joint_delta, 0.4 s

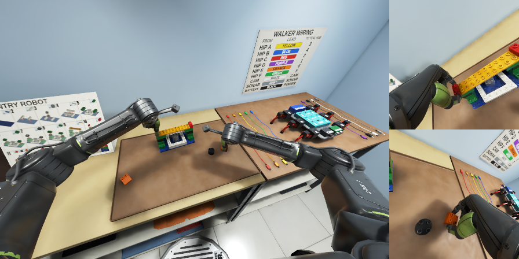R joints 60 44 -73 109 32 -91 88, 511 -215 25, 0 1 -100, 88 -48 -1, 14, tips 15 25 124, 17 66 125, 7 44 67, -9 40 59, -21 40 53. L joints 72 28 -70 95 38 -93 72, 574 120 108, 0 2 -100, -97 -26 0, 15, tips 14 -26 124, 15 -67 125, 7 -45 63, -10 -43 56, -22 -42 51. Torso joints 392. Base. Camera 105 -10 546, 72 -9 -68, -12 -99 0

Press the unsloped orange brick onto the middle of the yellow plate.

R516496493505507494499486t502522493i502479493m500501497r499502498l500501498 L502501501501502498498508t500506500i500494500m500500500r500500500l501501500 T502 B500500500
